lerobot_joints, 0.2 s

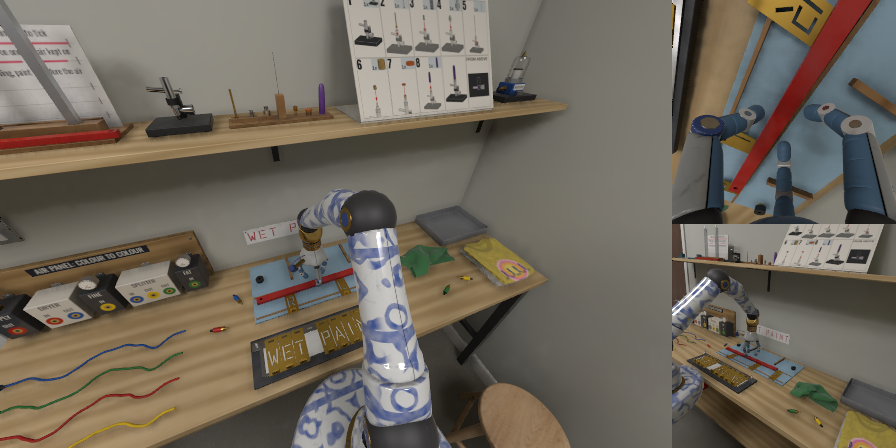R joints 13 40 19 93 -15 52 11, 552 3 902, -5 0 -100, 100 0 -5, 52, tips 0 -34 147, 30 17 147, -30 17 146. Torso joints 540. Base. Camera 20 121 1577, 73 -27 -62, -35 -94 0
{"j1.pos": 12.9, "j2.pos": 40.0, "j3.pos": 18.7, "j4.pos": 93.1, "j5.pos": -15.1, "j6.pos": 52.4, "j7.pos": 11.5, "grip.pos": 37, "thumb_x.pos": 0.0, "thumb_y.pos": -33.6, "thumb_z.pos": 146.8, "index_x.pos": 29.7, "index_y.pos": 17.2, "index_z.pos": 147.0, "middle_x.pos": -29.5, "middle_y.pos": 17.2, "middle_z.pos": 146.5, "t1.pos": 540.4, "forward.pos": 0.0, "left.pos": 0.0, "turn_left.pos": 0.0}

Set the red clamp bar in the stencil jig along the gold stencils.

{"j1.pos": 12.6, "j2.pos": 39.3, "j3.pos": 18.3, "j4.pos": 94.8, "j5.pos": -15.7, "j6.pos": 49.2, "j7.pos": 12.2, "grip.pos": 37, "thumb_x.pos": 0.0, "thumb_y.pos": -33.7, "thumb_z.pos": 146.8, "index_x.pos": 29.9, "index_y.pos": 17.2, "index_z.pos": 146.9, "middle_x.pos": -29.6, "middle_y.pos": 17.3, "middle_z.pos": 146.4, "t1.pos": 540.4, "forward.pos": -0.1, "left.pos": 0.0, "turn_left.pos": 0.0}
